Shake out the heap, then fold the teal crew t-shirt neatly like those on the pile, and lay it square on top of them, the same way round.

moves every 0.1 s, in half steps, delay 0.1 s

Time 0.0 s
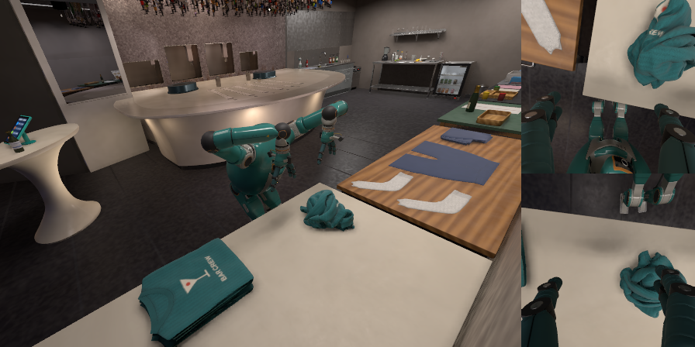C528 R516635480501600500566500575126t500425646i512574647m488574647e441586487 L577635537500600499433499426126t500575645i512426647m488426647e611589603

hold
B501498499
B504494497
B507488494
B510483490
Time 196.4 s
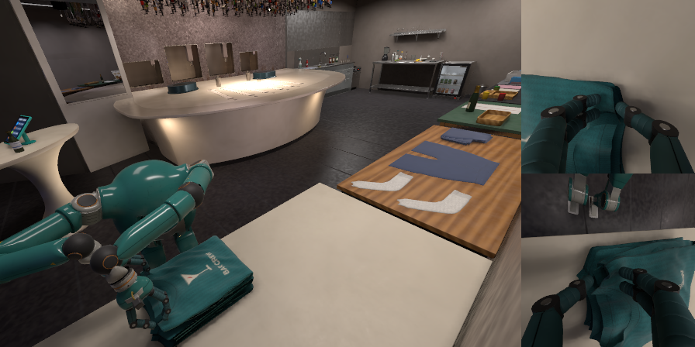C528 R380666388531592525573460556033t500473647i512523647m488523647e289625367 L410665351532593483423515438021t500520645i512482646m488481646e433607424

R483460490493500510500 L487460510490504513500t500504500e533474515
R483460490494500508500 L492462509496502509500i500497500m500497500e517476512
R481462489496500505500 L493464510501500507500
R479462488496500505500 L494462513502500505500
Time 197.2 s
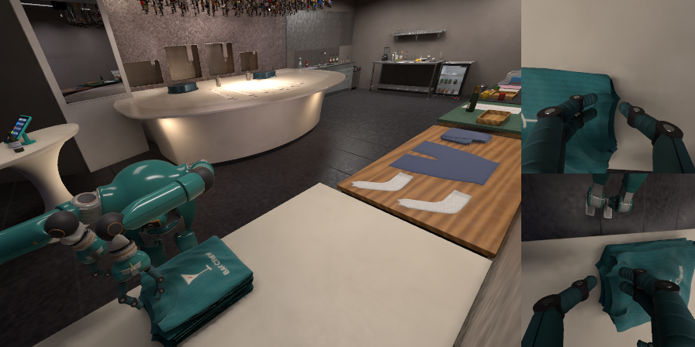C528 R372648384522596517576472558030t500476645i512523647m488523647e288616369 L407649357519596478421501439030t500524645i512477647m488477647e441597430

R478464490496500505500 L504462521499500506500
R480464491496500505500 L507464523501500507500
R480464491498500505500 L511464525502500505500
R480466491498500505500 L511466525500500504500
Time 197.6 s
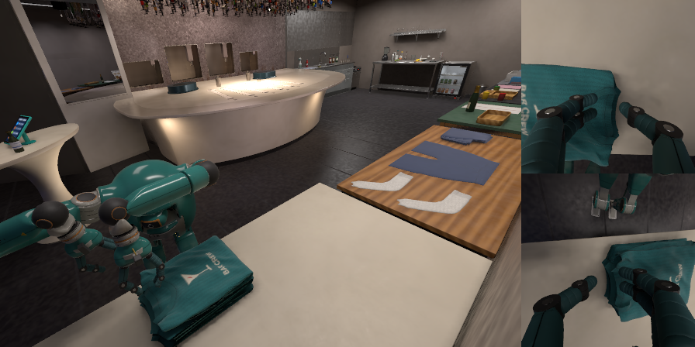C528 R367640382519597515577476559030t500476645i512523647m488523647e287612370 L408640362514597478420498439030t500524645i512477647m488477647e446593433

R484474493 L510472522500500504500
R489482495497500501500 L508480517
R495490498 L505490509
R498496499499500502500 L501498503502500501500
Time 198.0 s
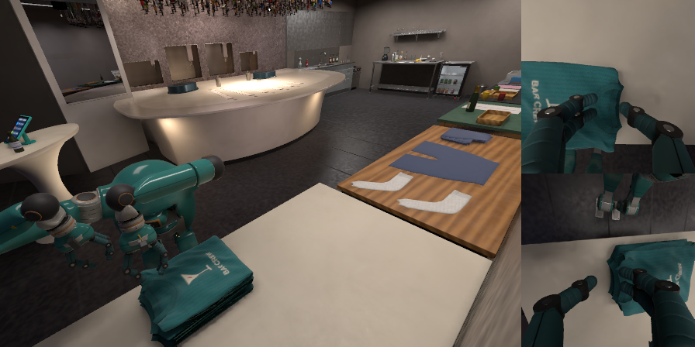C528 R364635380517598513578479559030t500476645i512523647m488523647e286610371 L410635366512597478421496439030t500524645i512477647m488477647e449591436

hold
hold
hold
hold
R509504504499498502500
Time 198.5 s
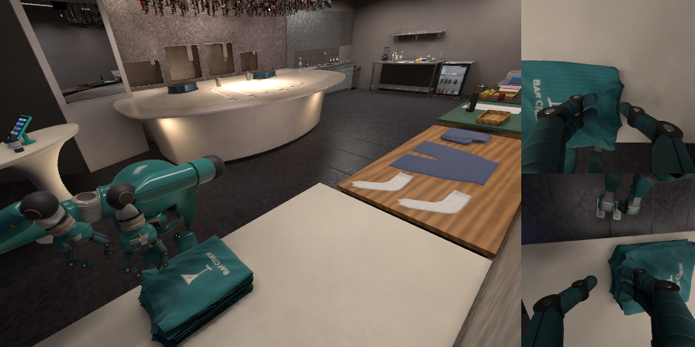C528 R363635380516598513578479559030t500476645i512523647m488523647e286610371 L410635366512597479421496439030t500524645i512477647m488477647e449591436

R520510509497498503500t500507498i500495498m500494498
R531516514496500505500t500503500i500497500m500497500
R538520519496500505500t500507498i500495499m500495499
R539522520495500507500t500514495i500488497m500489497
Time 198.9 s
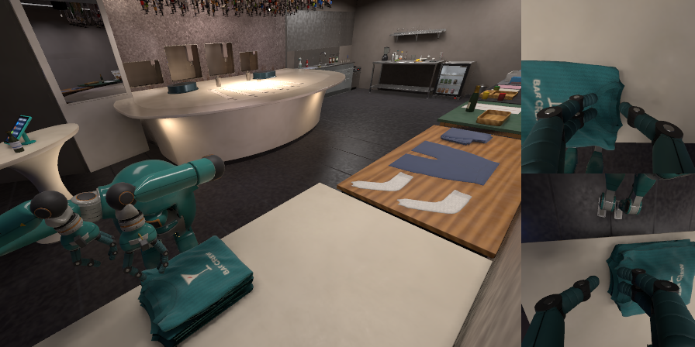C528 R368637382514598511578483560023t500480645i512520646m488520646e294611368 L410635366512597479421497439030t500524645i512477647m488477647e449591436

R538524517495500507500t500502500i500499500m500498500
R536528518495500507500t500494503i500503502m500503502
R534530517495500507500m500506502e545502492
R532532516493500506500i500504501e544502493
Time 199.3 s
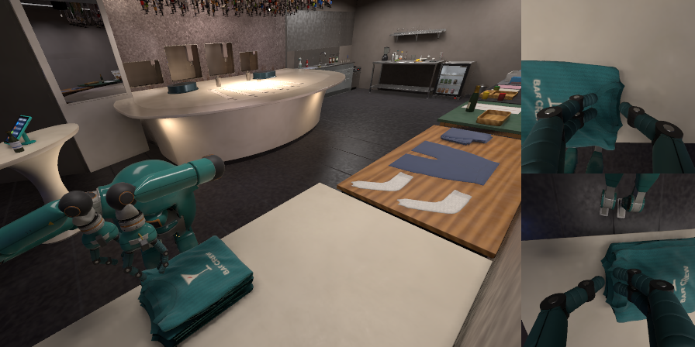C528 R376643386508599507579489561018t500482645i512517646m488518646e305612365 L410635366512597479421497439030t500524645i512477647m488477647e449591436

R532532516493500506500e544500495
R528536517494500508500e542506494
R526538516494500508500
R522540514496500505500
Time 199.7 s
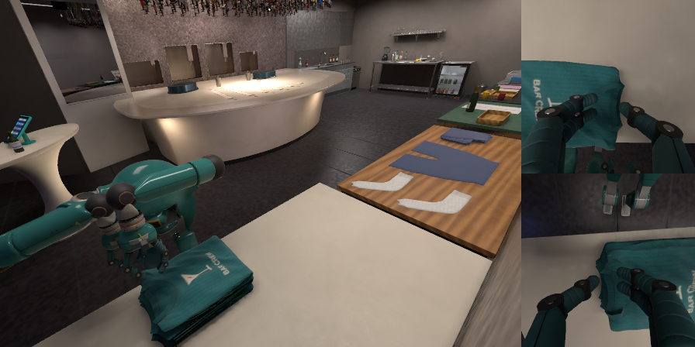C528 R383651390502600502579497561024t500479646i512520647m488520646e315613364 L410635366512597479421497439030t500524645i512477647m488477647e449591436

R520542513497500503500
R516544514
R512544512
R509546508500500500500
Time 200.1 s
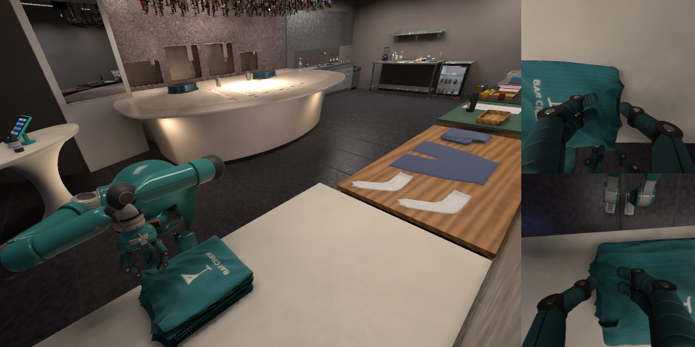C528 R387660393500600500579500561024t500479646i512520647m488520646e320617363 L410635366512597479421497439030t500524645i512477647m488477647e449591436

R506548507
R499546508
R492542509
R489532510
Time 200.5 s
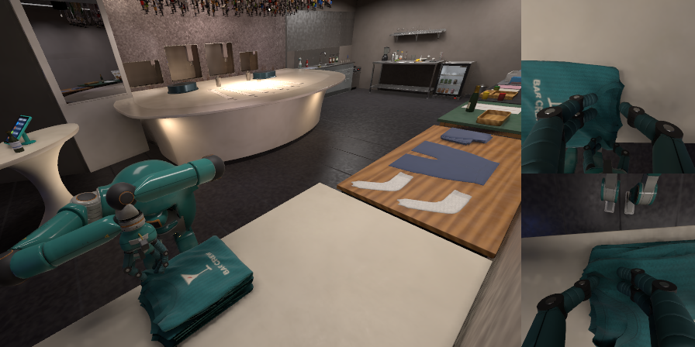C528 R388670394500600500579500561024t500479646i512520647m488520646e320623362 L410635366512597479421497439030t500524645i512477647m488477647e449591436

R489520510
R492508508
hold
Ri500499500
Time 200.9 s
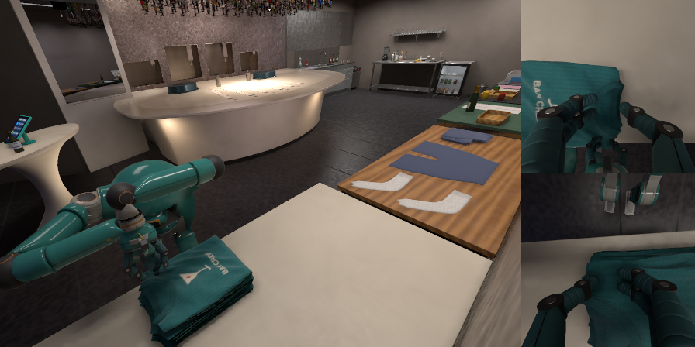C528 R386674396500600500579500561024t500479646i512520647m488520646e319624362 L410635366512597479421496439030t500524645i512477647m488477647e449591436

Rt500500499
hold
Rm500500501
hold
R500494500
R500478500
R499460497t500500501
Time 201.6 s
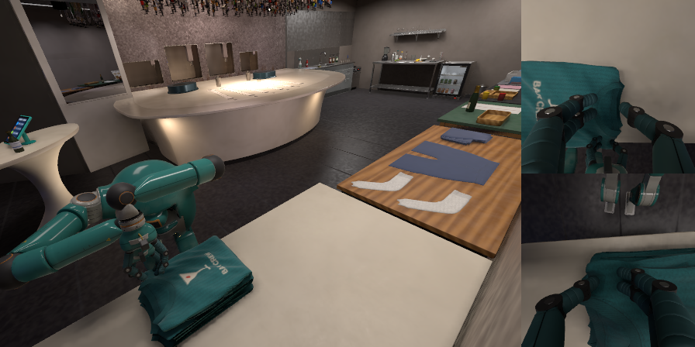C528 R386673396500600500579500561024t500479645i512520647m488520647e319623362 L410635366512597479421497439030t500524645i512477647m488477647e449591436

R497444497e494462504
R493436495502500496500
R489434491505500493500m500500499
R482440486508500492500
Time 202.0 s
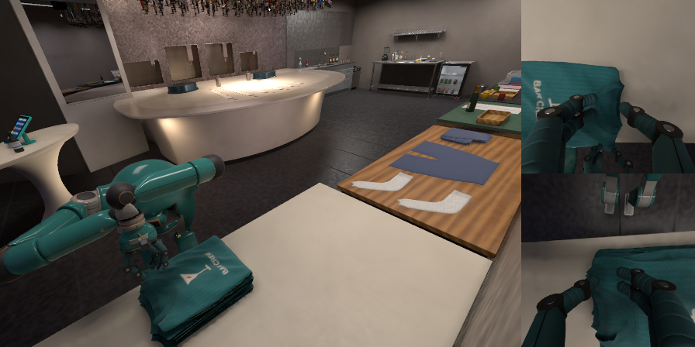C528 R385660395502600501579498561024t500479646i512520647m488520647e316616363 L410635366512597479421496439030t500524645i512477647m488477647e449591436

R476440481506500492500
R468446477506500492500
R464450473508500492500
R460454472507500494500
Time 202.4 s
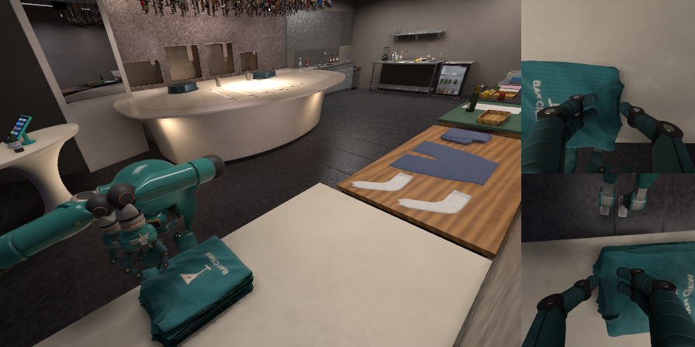C528 R379648391509599506579489561024t500479646i512520647m488520646e305612365 L410635366512597479421496439030t500524645i512477647m488477647e449591436

R456460470505500493500
R455462467505500493500
R454464466505500493500
R458472471504500495500
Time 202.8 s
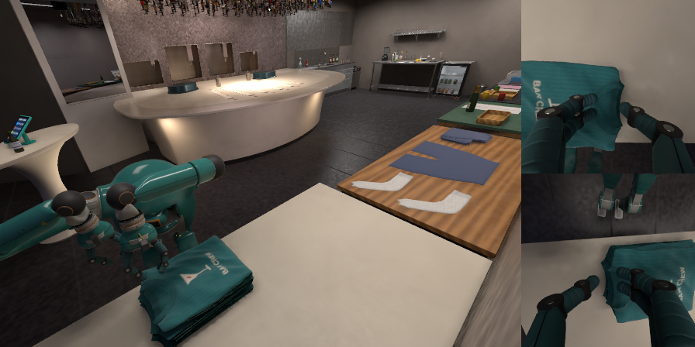C528 R369639384514598511578482560024t500479646i512520647m488520646e292611368 L410635366512597479421496439030t500524645i512477647m488477647e449591436

R468482477503500497500
R482490486
hold
R498500499500500500500
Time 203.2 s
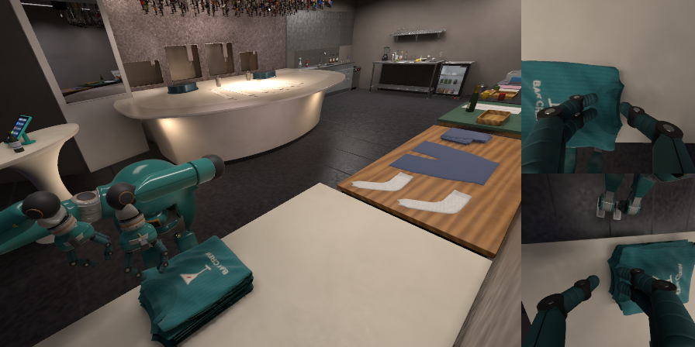C528 R363635380516598513578479560024t500479646i512520647m488520646e287611370 L410635366512597479421496439030t500524645i512477647m488477647e449591436

hold
hold
R500498500t500492500i500508500m500508500 L506498507t500508500i500491500m500492500
R499496497t500484500i500517500m500517500 L513496515t500517500i500483500m500483500
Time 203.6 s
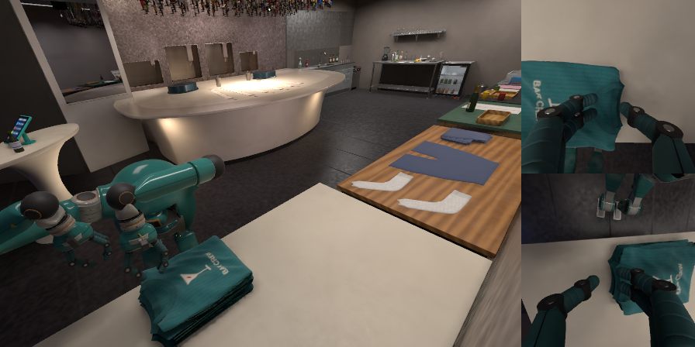C528 R363635380516598513577479560024t500479646i512520647m488520646e287611370 L410635366512597479421497439031t500524645i512477647m488477647e450590436

R497494497t500477499i500524500m500524500 L519494521t500524500i500476500m500476500
R495494498t500474499i500527500m500527500 L522496525499502502500t500526500i500473500m500473500
R493494497499500497500t500475500i500528500m500528500 L525494528t500525500i500473499m500473499
R495494498t500473500i500528499m500523500 L525494528t500528499i500472499m500472499
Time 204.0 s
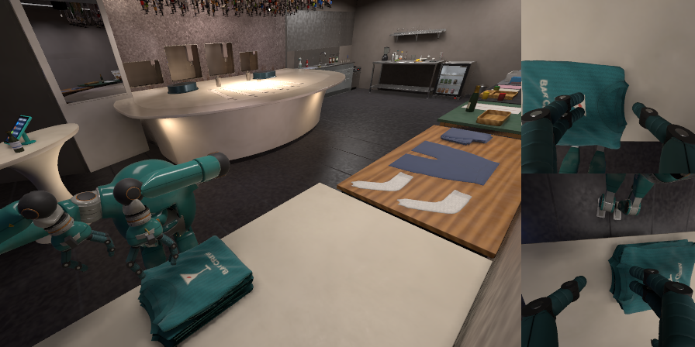C528 R362634380517598513577479560077t500452646i512546647m488547647e286610371 L414634371511597478420496440085t500551646i512450648m488450648e457590441

R495494498t500479501i500522500m500522500 L525492528t500517500i500482499m500482499
R495494496i500514499 L525494528500502500500t500509500i500489499m500489499
R495494496498502499500t500494500m500508500 L525494528t500505500i500497500
R495494496t500495499 L525494528t500503500
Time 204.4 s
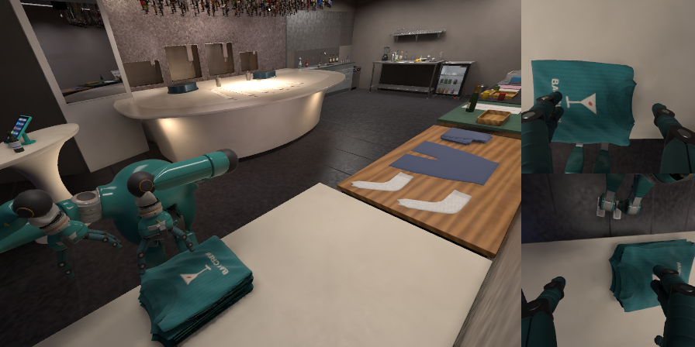C528 R361632379518598512577479560126t500428647i512573647m488573647e285610371 L420632377511597478420495441126t500573646i512427646m488427646e463589446

R493494497t500498499m500501500 L525492528
R495494498 L523494528502502501500
R495494496 L523494528
R495494496499500497500 L525494528
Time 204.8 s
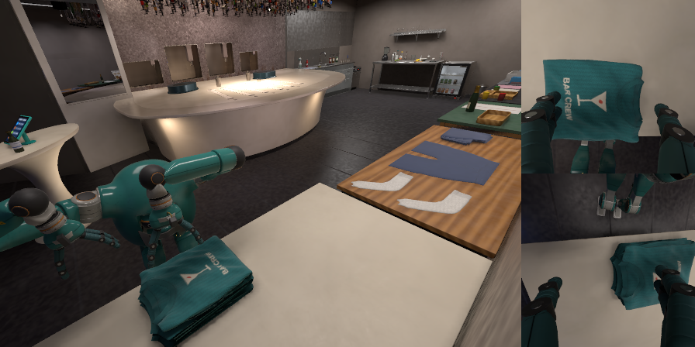C528 R360631378518598511578479559126t500425646i512573647m488574647e284610372 L425631384510597478419495442126t500575646i512426647m488426646e469589452

R495494498 L525494528
R495494498 L524494530
R495492496 L525494528500502500500
R495492496498500499500 L525494528
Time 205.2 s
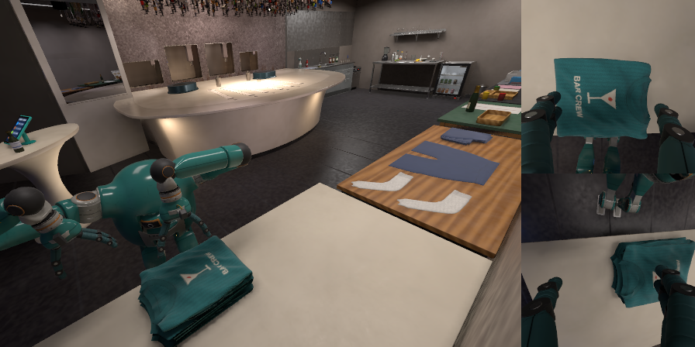C528 R359630377519598511577478559126t500425646i512573647m488574647e282609373 L430629390510597478419495442126t500575646i512426647m488426646e474589458

R495494498 L525494528
R493494497 L525494528
R495494498 L525492528
R495494496499500497500 L525494528500502500500
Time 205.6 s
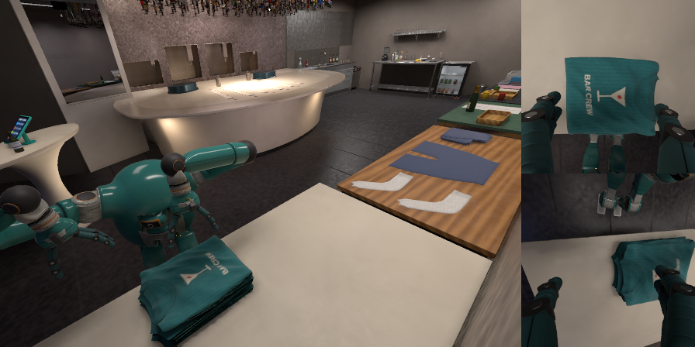C528 R358628377520598510577478560126t500425646i512573647m488574647e282609373 L436628396510597478418495442126t500575646i512426647m488426646e479589464

R495494496 L525494528e517498536
R495494498e492492508 L523494528
R495494498e495490507 L522492529501500503500
R495492496 L525492528
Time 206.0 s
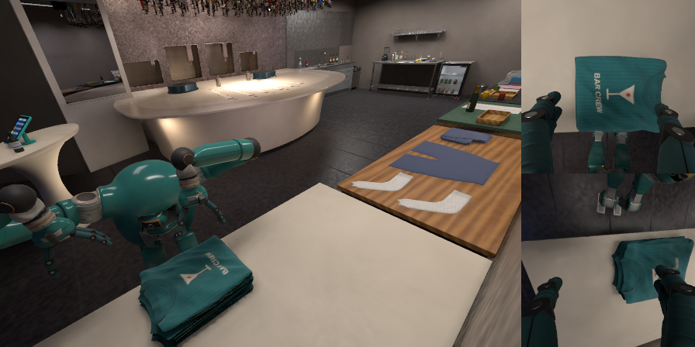C528 R357627376521597510577478560126t500425646i512573647m488574647e280608375 L441627402509597478418495443126t500575646i512426647m488426646e483589472

R495494496498500499500 L525494528500502500500
R493494497 L525494528
R493494497 L525494528
R495494496 L525494528
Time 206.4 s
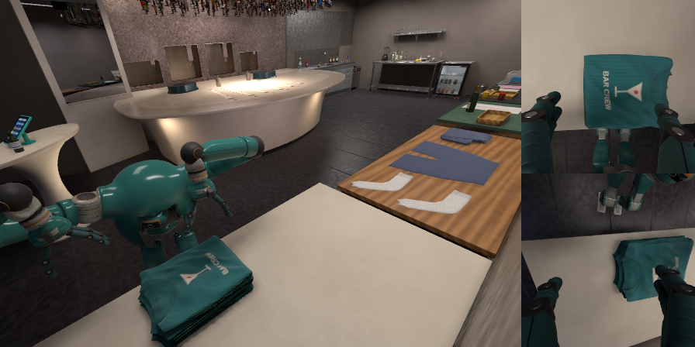C528 R355626375521597509577478560126t500425646i512573647m488574647e279607375 L446625408509597477417494444126t500575646i512426647m488426646e486591479

R495494496499500497500 L525494528502502501500
R495494498 L525494528
R495494498 L523494528
R495492496 L523494528500500500500
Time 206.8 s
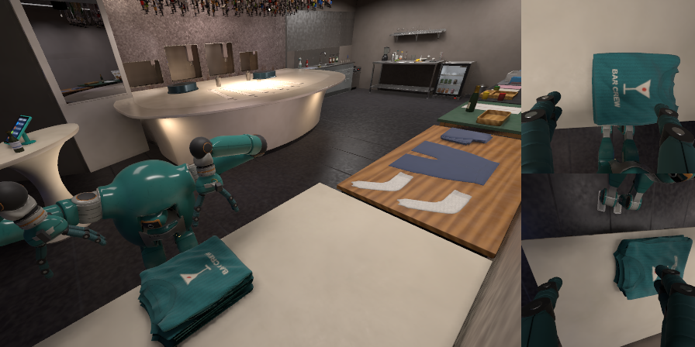C528 R354624374522597508577477560126t500425646i512573647m488574647e278607376 L452624415508597478417494445126t500575646i512426647m488426646e489592486

R495492496 L525494528
R495494498498500499500 L525494528500502500500
R496496498 L518494523
R496498498 L512496516
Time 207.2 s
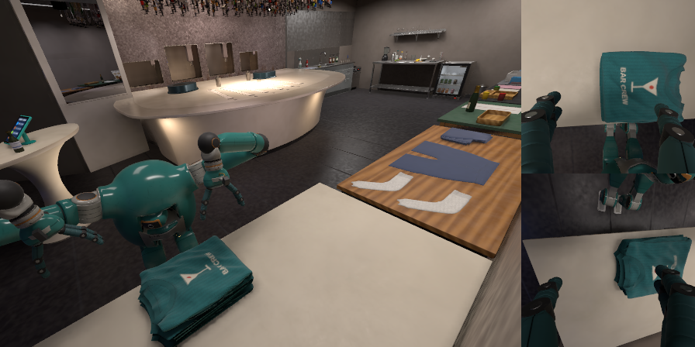C528 R353623374523597508577477560126t500425646i512573647m488574647e277607376 L457623421508597477416494445126t500575646i512426647m488426646e491594493

hold
L502500501
hold
hold
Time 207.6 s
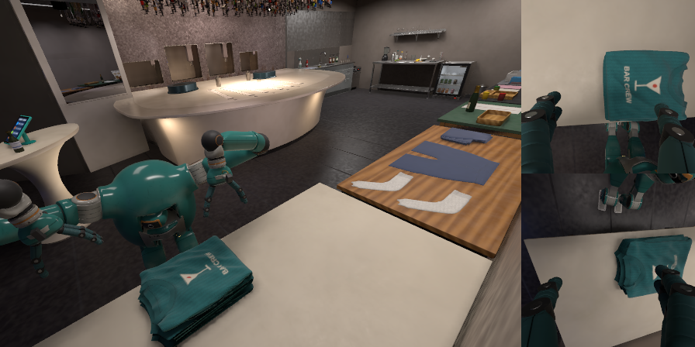C528 R353623373523597508577477560126t500425646i512573647m488574647e277607376 L458622422508597477416494446126t500575646i512426647m488426646e491594494

hold
hold
hold
hold
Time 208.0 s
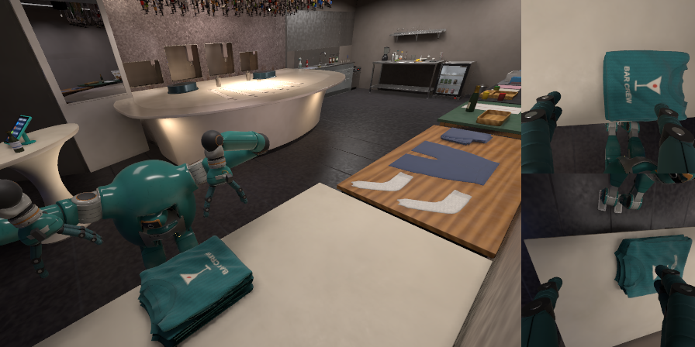C528 R353623373523597508577477560126t500425646i512573647m488574647e277607376 L458622422508597477416494445126t500575646i512426647m488426646e491594494

hold
hold
hold
hold
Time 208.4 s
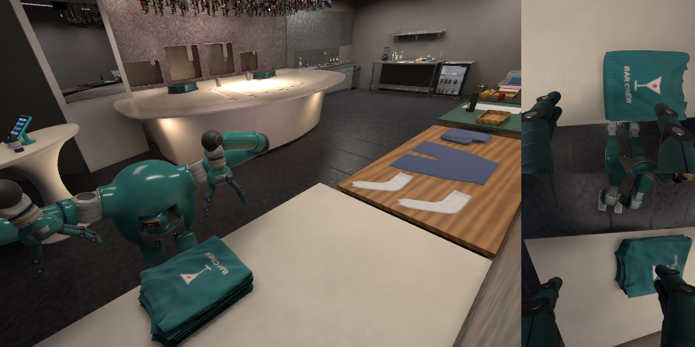C528 R353623373523597508577477560126t500425646i512573647m488574647e277607376 L458622422508597477416494445126t500575646i512426647m488426646e491594494

done
